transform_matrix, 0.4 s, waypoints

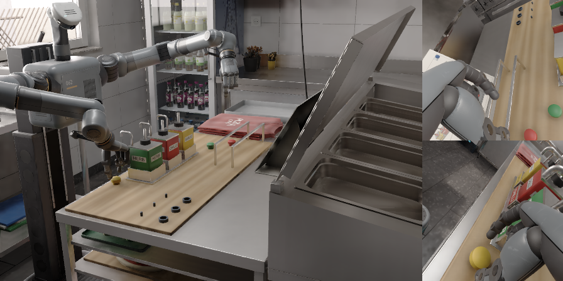R 443 -233 57, 1 0 -100, 2 100 0, 30, tips 17 14 124, 26 78 125, 6 44 75, -13 40 67. L 625 296 241, 0 0 -100, -56 83 0, 27, tips 17 -16 124, 26 -76 125, 6 -44 75, -13 -40 67. Base. Camera 1389 -1451 649, -41 86 -31, 90 43 -2
right matrix: -1.000 0.018 0.006 0.443 0.018 1.000 0.002 -0.233 -0.006 0.002 -1.000 0.057; gripper: 0.030; thumb: 0.017 0.014 0.124; index: 0.026 0.078 0.125; middle: 0.006 0.044 0.075; ring: -0.013 0.040 0.067
left matrix: -0.825 -0.565 -0.002 0.625 -0.565 0.825 -0.001 0.296 0.002 0.000 -1.000 0.241; gripper: 0.027; thumb: 0.017 -0.016 0.124; index: 0.026 -0.076 0.125; middle: 0.006 -0.044 0.075; ring: -0.013 -0.040 0.067
base: 0.000 0.000 0.000

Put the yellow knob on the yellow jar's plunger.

right matrix: -1.000 0.018 0.007 0.445 0.018 1.000 0.011 -0.234 -0.007 0.011 -1.000 0.032; middle: 0.006 0.044 0.076
left matrix: -0.825 -0.565 -0.002 0.626 -0.565 0.825 0.000 0.296 0.002 0.001 -1.000 0.241; gripper: 0.028; index: 0.027 -0.076 0.125; middle: 0.006 -0.044 0.074; ring: -0.013 -0.041 0.067
